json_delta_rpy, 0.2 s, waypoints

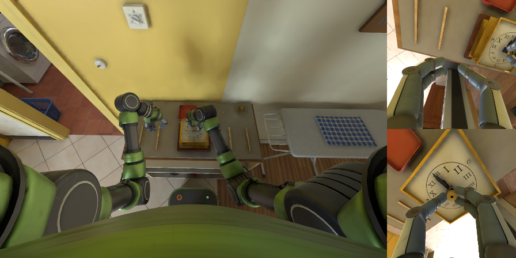R 504 -2 164, -1 -1 -100, -62 -78 1, 12, tips 0 -16 146, 12 14 147, -12 13 147. L 457 189 263, 0 0 -100, 15 -99 0, 23, tips 0 21 145, 12 -20 147, -12 -20 147. Base. Head 0 63. Camera 96 1 953, 45 0 -89, 0 -100 0

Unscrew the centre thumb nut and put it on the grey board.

{"right": {"position": {"x": 1.1, "y": 0.7, "z": 0.4}, "rotation": {"roll": 0.5, "pitch": -0.4, "yaw": -8.5}, "grip": 0.00, "thumb": {"thumb_x": 0.0, "thumb_y": 5.0, "thumb_z": -3.0}, "index": {"index_x": 0.0, "index_y": -3.0, "index_z": -2.0}, "middle": {"middle_x": 0.0, "middle_y": -2.0, "middle_z": -2.0}}, "left": {"position": {"x": 0.3, "y": -0.2, "z": -0.1}, "thumb": {"thumb_x": 0.0, "thumb_y": 0.3, "thumb_z": 0.1}, "index": {"index_x": 0.0, "index_y": -0.1, "index_z": 0.1}, "middle": {"middle_x": 0.0, "middle_y": -0.1, "middle_z": 0.1}}, "base": {"forward": 0.1, "left": 0.1, "turn_left": 0.0}}
